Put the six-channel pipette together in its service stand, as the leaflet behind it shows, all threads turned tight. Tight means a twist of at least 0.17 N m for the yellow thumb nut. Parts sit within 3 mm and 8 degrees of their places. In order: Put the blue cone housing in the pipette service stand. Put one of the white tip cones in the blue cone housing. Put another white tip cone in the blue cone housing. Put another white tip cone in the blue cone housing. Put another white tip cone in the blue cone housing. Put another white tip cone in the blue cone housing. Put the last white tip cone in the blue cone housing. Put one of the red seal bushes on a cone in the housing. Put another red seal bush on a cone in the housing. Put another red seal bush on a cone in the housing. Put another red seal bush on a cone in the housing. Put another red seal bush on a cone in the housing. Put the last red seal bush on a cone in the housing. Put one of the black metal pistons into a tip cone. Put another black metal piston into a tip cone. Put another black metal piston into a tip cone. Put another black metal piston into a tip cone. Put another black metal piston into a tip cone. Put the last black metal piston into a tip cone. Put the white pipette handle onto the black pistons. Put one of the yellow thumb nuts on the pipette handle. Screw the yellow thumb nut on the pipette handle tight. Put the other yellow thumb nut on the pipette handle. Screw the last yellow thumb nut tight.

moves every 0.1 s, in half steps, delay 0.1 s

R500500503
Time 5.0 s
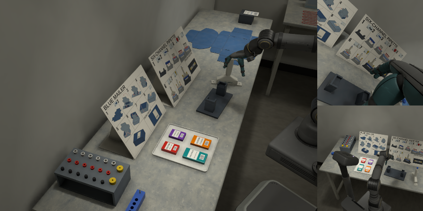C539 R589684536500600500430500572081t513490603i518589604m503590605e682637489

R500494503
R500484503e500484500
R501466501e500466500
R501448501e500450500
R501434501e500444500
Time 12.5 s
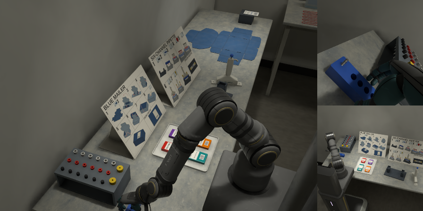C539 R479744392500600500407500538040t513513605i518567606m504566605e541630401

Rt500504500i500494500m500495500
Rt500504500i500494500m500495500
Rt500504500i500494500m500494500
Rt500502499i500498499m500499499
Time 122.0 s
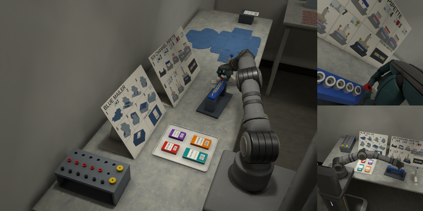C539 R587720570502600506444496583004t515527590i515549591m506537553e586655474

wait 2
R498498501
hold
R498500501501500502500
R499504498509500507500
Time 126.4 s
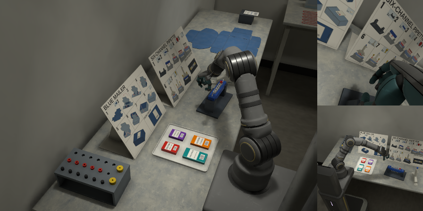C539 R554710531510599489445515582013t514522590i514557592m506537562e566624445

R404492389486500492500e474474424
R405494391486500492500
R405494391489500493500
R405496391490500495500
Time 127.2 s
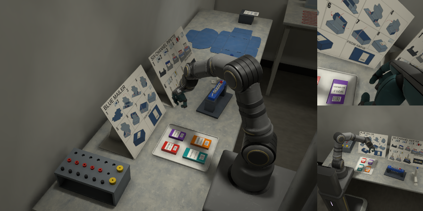C539 R524708494516596479446527580013t514522590i514557592m506537562e563617423

R401500392501500504500
R401500392504500505500
R399502393507500506500
R398504395507500508500
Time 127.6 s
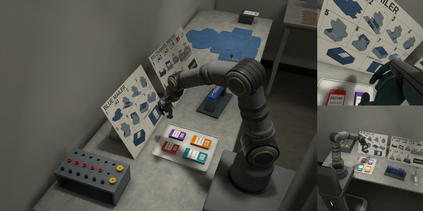C539 R508708476515597480446525580013t514522590i514557592m506537562e562616416

R396506396510502509500
R395510399510502509500e458520439
R392514402512500510500
R389516405512500510500
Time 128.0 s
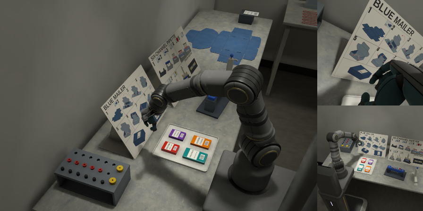C539 R491710460511598486445518582013t514522590i514557592m506537562e556619407

R390520407512500510500
R389524410512500510500
R389528410512500510500
R389532411512498510500
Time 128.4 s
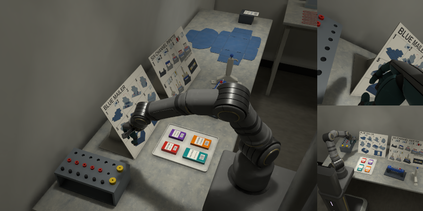C539 R473713445506600493445509583013t514522590i514557592m506537562e547627395

R393536414510498509500
R402542422509500507500
R420548436507500506500
R440550450
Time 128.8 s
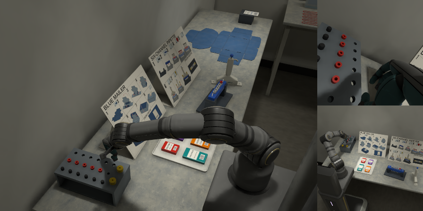C539 R456719431502600499444502583013t514522590i514557592m506537562e538639387

R465536470
R482520487
hold
hold
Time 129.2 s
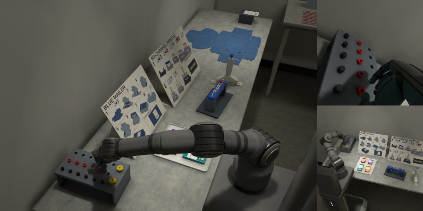C539 R450725426501600500444500583013t514522590i514557592m506537562e535645385

hold
hold
hold
R503498503
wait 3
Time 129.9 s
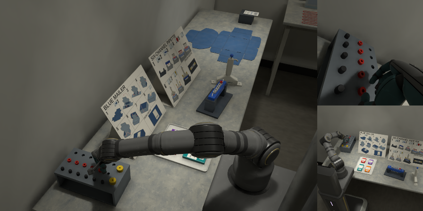C539 R450725426500600500444500583013t514522590i514557592m506537562e535645385

R501504502
R501510502
R501518502
R501524502
R501524502
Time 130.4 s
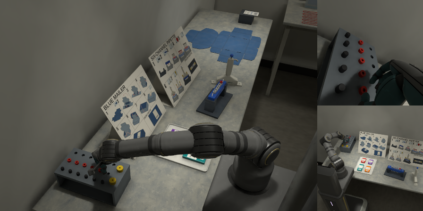C539 R450727426500600500444500583013t514522590i514557592m506537562e534646385

R501518502t500502500i500497500
Rt500505500i501495500
R501504502i501495500
Ri501495500
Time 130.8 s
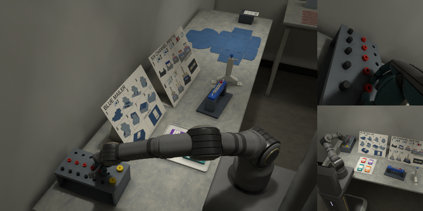C539 R450729426500600500444500583008t514524590i515553592m506537562e534647385

Rt500502500i500495500
Ri500495500
Rt500499499i500499499
Rt501503498i501497498m500500498
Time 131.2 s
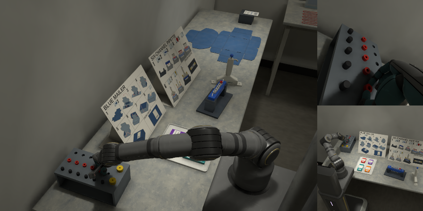C539 R450729426500600500444500583005t514526591i515549592m506537562e534647385

Rt501505497i501495497m500500497
hold
Rt500506498i501493497m500500497
R501494502
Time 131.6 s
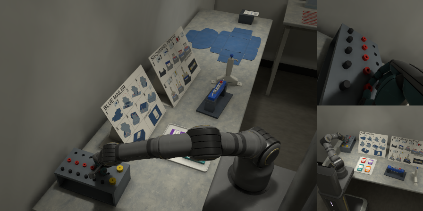C539 R450730426500600500444500583004t515527589i515549591m506537559e534647385

R501484502m500500497
R510468505
R530450512497498499500
R557444526497498497500m500500498
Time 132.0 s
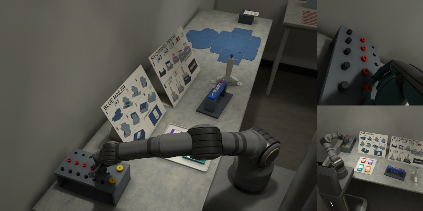C539 R450727426500600500444500583003t515527590i515549591m506537556e536644385

R587450542494496496500
R606464560493496492500
R614478574490496491500m500501498
R612490588488496490500
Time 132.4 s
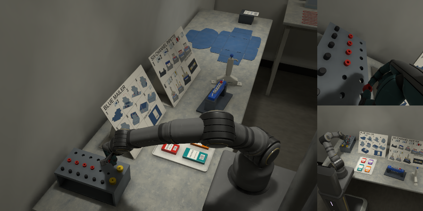C539 R464719433503600497442504582004t515527590i515549591m506537555e545631390

R607496596488496490500
R603498602487496488500
R600498605487496488500
R598496606487496488500
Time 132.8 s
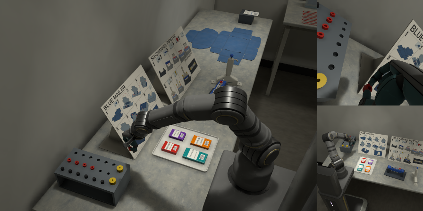C539 R481718448509599490441513580004t515527590i515549591m506538553e551622403

R596496607488496490500
R596496607488496492500
R596498607490498491500
R597498609493498492500
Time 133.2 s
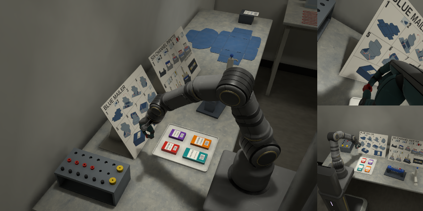C539 R497718465514598484440522577004t515527590i515549591m506538553e557619416

R597498609493496492500
R595498609495496493500
R595496609
R595496609501496497500
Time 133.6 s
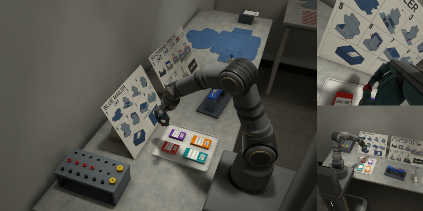C539 R513718483519596480440527575004t515527590i515549591m506538553e560619425

R597498609502496499500
R596498607504494500500
R596498607505494502500
R594496608508496505500
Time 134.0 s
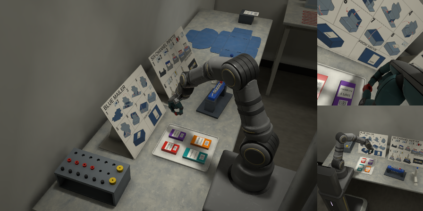C539 R528717500519596482438527574004t515527590i515549591m506538553e563620434

R595498609509496507500
R597498609512496508500e527522560
R597498609514494508500
R596496607514494510500
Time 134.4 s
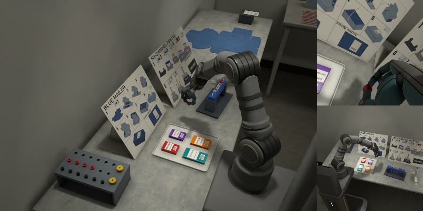C539 R543717518516598486436521574004t515527590i515549591m506538553e567623444

R596496607514496510500
R596498607515496511500
R596498607515496511500
R595498605515494511500
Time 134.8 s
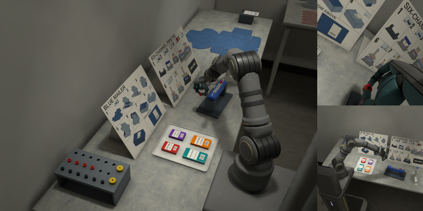C539 R558717536510599494433511573004t515527590i515549591m506538553e574629455

R595498605515494511500
R595500603515496511500
R589502599512496510500
R580510587511496507500
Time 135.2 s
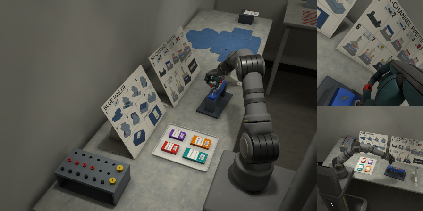C539 R573716554504600502430501571004t515527590i515549591m506538553e583640466

R566520573508496505500
R547522551
R526514529
hold
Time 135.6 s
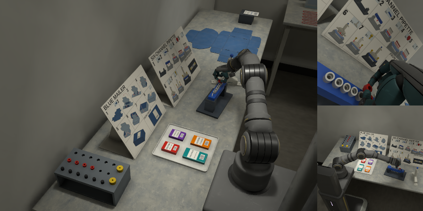C539 R584719565501600506429497570004t515527590i515549591m506538553e590653473

hold
hold
hold
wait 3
R497500499
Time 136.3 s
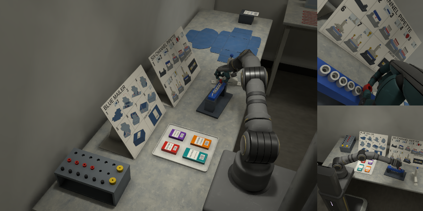C539 R584720566501600506429496570004t515527590i515549591m506538553e590653473

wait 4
R497502499495500493500
R495508498489500487500
R495512498485500482500
R493514498482500481500
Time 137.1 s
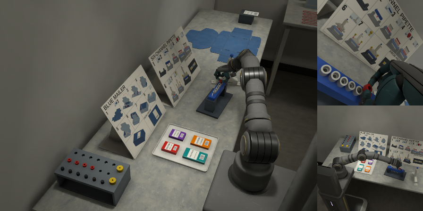C539 R584720566505600503429501570004t515527590i515549591m506538553e588655474

R495512498485500482500
R495512498
R496508500
R494506502
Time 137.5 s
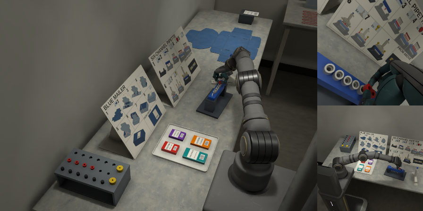C539 R584723565513599496429513569004t515527590i515549591m506538553e586660475

R495502504503500501500
R497502503507500506500
R500504500511500513500
R503504497517500517500
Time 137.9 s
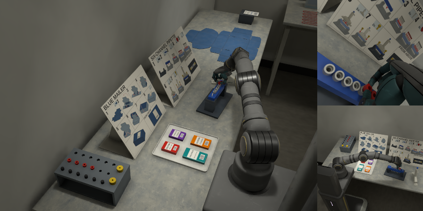C539 R583724566512599497429511570004t515527590i515549591m506538553e587659475

R502504495518500519500
R502502495517500517500
R500502496513500512500
hold
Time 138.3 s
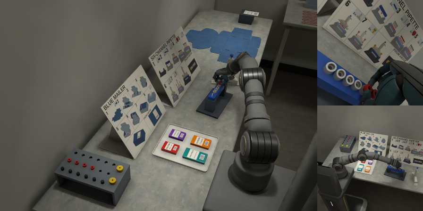C539 R583724566502600507429497570004t515527590i515549591m506538553e590654473

hold
hold
hold
hold
hold
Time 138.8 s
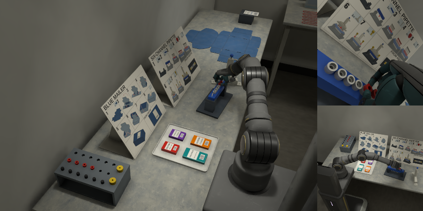C539 R583724565500600509429494570004t515527590i515549591m506538553e590653473

hold
R500500500
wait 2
Rt500504499i501494497
Rt500502500i500498499
Rt500499500i500501500
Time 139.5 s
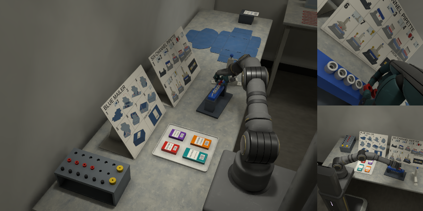C539 R584724565500600509429494570004t515527590i515549591m506538553e590653473

Rt500499500
Rt500498500i500502500
R497498499t500497500i500502500
R497486499t499495501i499506500m500500501
